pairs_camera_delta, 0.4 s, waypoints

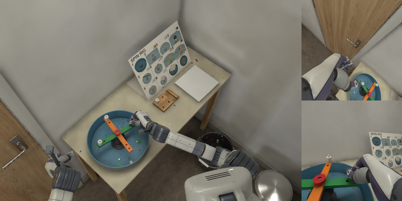R -107 112 1512, -66 27 70, -17 -96 20, 0, tips 28 52 119, 18 42 121, 7 46 61, -10 43 55, -22 42 50. L -326 207 1077, 17 -31 94, 90 -35 -28, 40, tips 15 -19 124, 21 -74 125, 4 -75 125, -12 -75 122, -28 -77 109. Camera 1470, 0 -52 -85

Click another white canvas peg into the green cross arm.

R: position x=-1 y=+1 z=+1 rotation rx=+0.1 ry=+0.1 rz=-0.1 thumb thumb_x=+0 thumb_y=-2 thumb_z=+0 index index_x=+0 index_y=+2 index_z=+0 middle middle_x=+0 middle_y=+0 middle_z=+1 ring ring_x=+0 ring_y=+0 ring_z=+0 little little_x=+0 little_y=+0 little_z=+0 | L: position x=+0 y=+0 z=+1 grip=-1 thumb thumb_x=+0 thumb_y=+0 thumb_z=+0 index index_x=+0 index_y=+1 index_z=+0 little little_x=+0 little_y=+0 little_z=+0
